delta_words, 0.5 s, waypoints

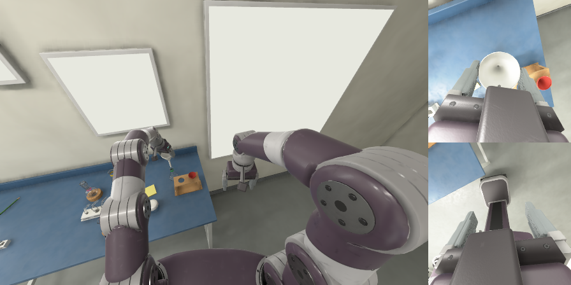R 93 494 309, 0 100 0, 100 0 4, 94. L -292 638 621, 7 94 32, 97 0 -23, 75. Base. Camera 1733, 0 66 75, 100 0 0

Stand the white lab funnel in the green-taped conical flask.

R right 0 L down 38 near 1 tipaway 0 close 3 B500500500
